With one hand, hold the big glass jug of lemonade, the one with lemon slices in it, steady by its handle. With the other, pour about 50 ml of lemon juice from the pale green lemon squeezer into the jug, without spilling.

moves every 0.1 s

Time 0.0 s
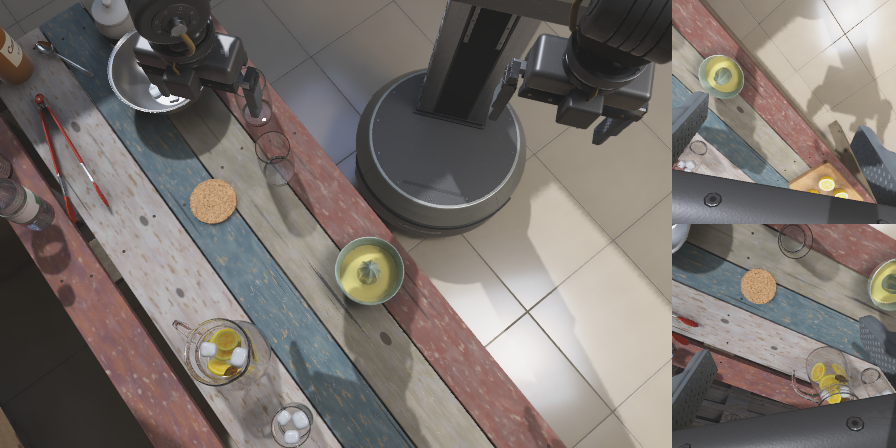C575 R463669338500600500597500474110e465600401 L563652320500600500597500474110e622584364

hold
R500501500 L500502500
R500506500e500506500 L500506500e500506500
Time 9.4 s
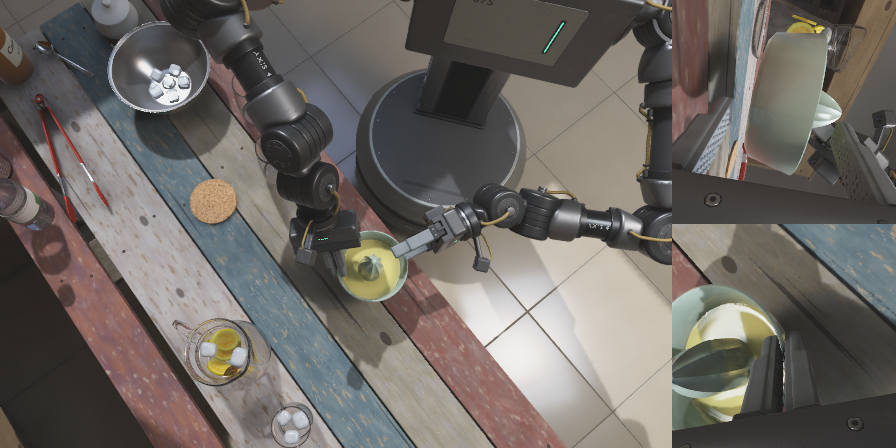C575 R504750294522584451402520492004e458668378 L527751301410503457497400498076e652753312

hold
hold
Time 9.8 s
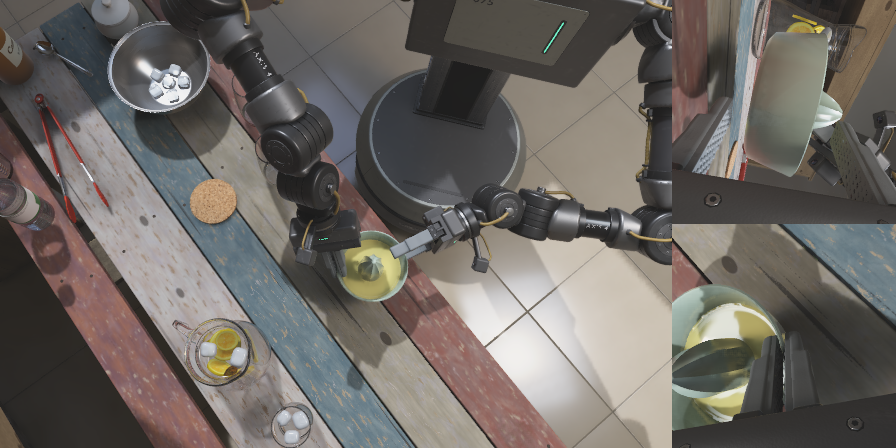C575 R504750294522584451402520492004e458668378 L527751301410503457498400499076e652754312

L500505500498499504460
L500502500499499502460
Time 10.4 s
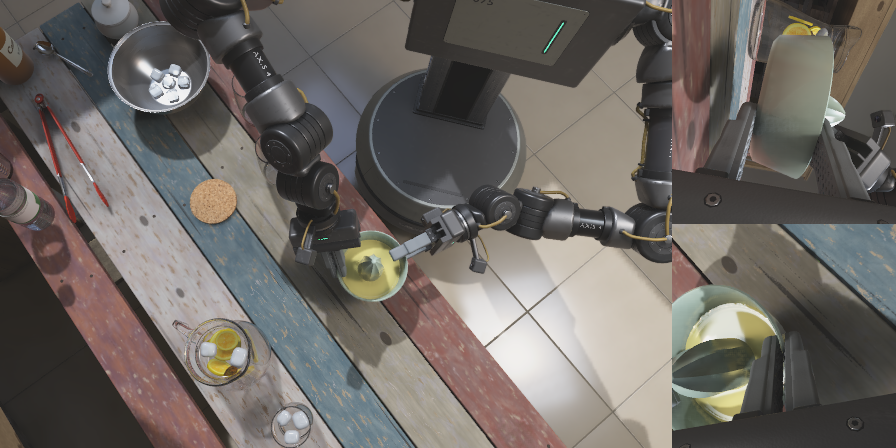C575 R504750294522584451402520492005e458668378 L527752301410499456501400500042e652757314

L500499500500500500490
hold
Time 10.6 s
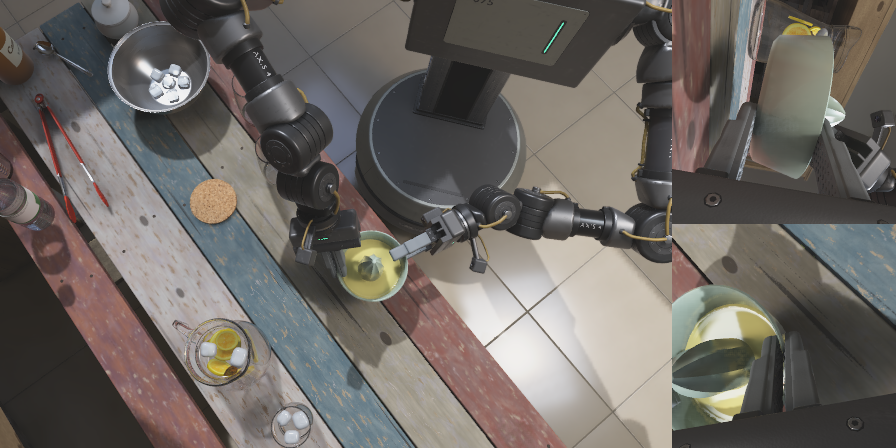C575 R504750294522584451402520492005e458668378 L527752301410499456501400500042e652757314

R500499500
hold
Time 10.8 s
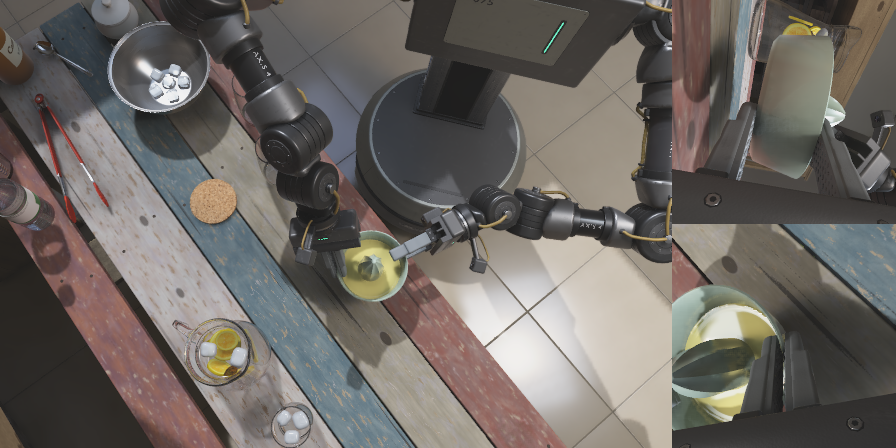C575 R504750294522584451402521492005e458668378 L527752301410499456501400500042e652757314

hold
hold
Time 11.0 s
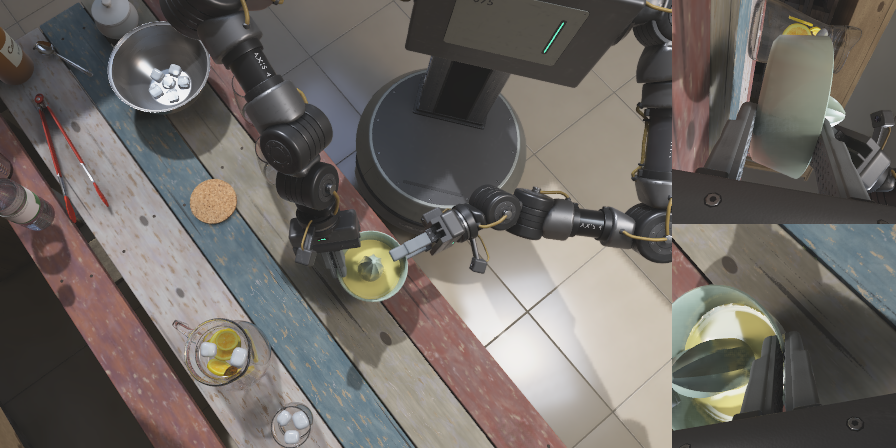C575 R504750294522584451402521492005e458668378 L527752301410499456501400500042e652757314

hold
R501500500500500500529
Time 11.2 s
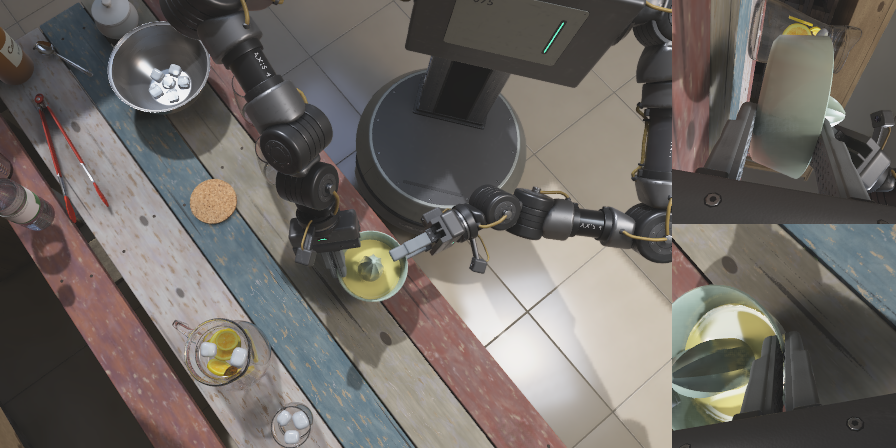C575 R504750294522584451402521492005e458668378 L527752301410499456501400500042e652757314

hold
hold
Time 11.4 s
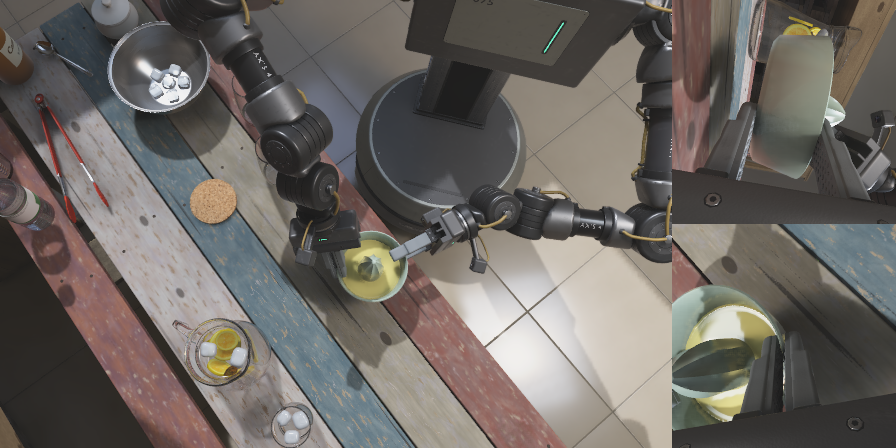C575 R504750294522584451402520492006e459668378 L527752301410499456501400500042e652757314

hold
hold
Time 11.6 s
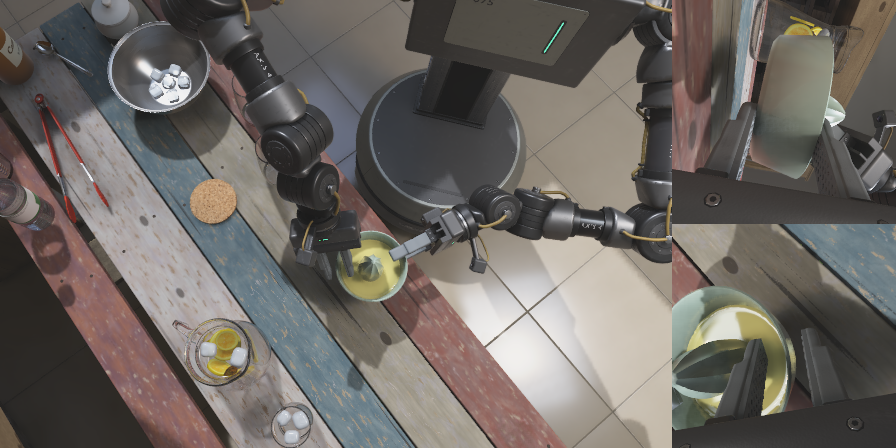C575 R504750294522584451402521492034e459668378 L527753301410500456500400500042e652757313

hold
hold
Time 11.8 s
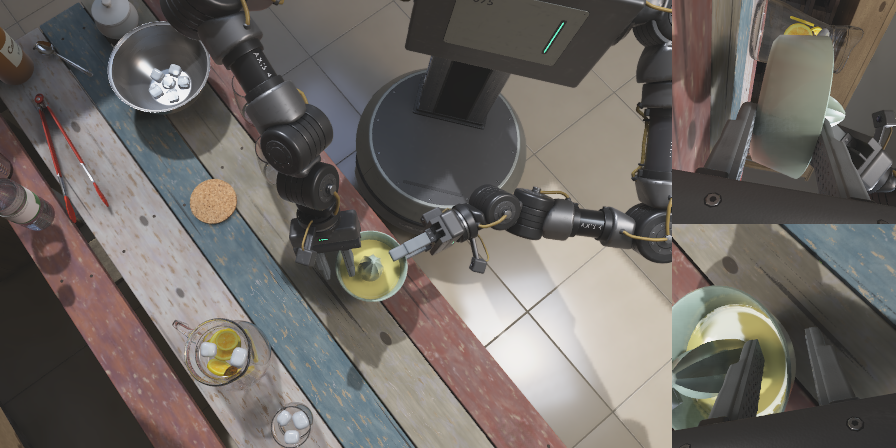C575 R504750294522584451403521492034e459668378 L527752301410500456500400500042e652757313

hold
R499497502
